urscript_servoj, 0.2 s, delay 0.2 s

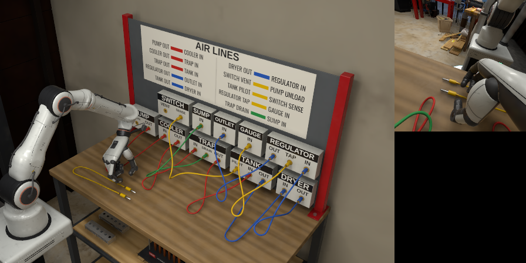R joints -1 33 95 -50 111 160, 500 -92 46, 0 -35 -94, -100 4 -2, 22, tips 23 36 155, 24 97 157, 9 62 105, -14 57 93, -30 55 84. Torso joints 439. Base. Camera -508 -1279 1251, 67 52 -53, 62 -79 0
servoj([-0.0228, 0.5722, 1.6550, -0.8749, 1.9380, 2.7853])
rq_move(214)
set_thumb([0.023, 0.036, 0.155])
set_index([0.024, 0.097, 0.157])
set_middle([0.009, 0.062, 0.105])
set_ring([-0.014, 0.057, 0.093])
set_little([-0.030, 0.055, 0.084])
set_torso([0.439])
set_base([0.000, 0.000, 0.0000])

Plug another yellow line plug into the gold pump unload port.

servoj([-0.0250, 0.5993, 1.6442, -0.8952, 1.9414, 2.7927])
rq_move(213)
set_index([0.023, 0.097, 0.157])
set_ring([-0.014, 0.057, 0.094])
set_base([0.000, 0.000, -0.0001])
